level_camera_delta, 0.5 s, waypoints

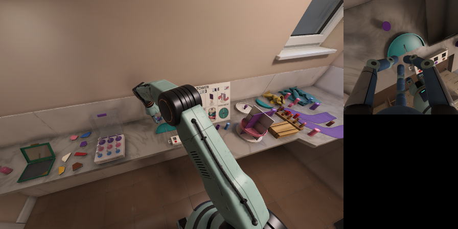R -90 578 545, 29 96 6, 81 -21 -55, 14, tips 0 -15 147, 13 7 146, -13 8 147. Base. Head -14 44. Camera 685, 0 70 72, 100 0 0

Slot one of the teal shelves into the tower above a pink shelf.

R490538515501503501501t500499500i500500500m500500500 B500500500
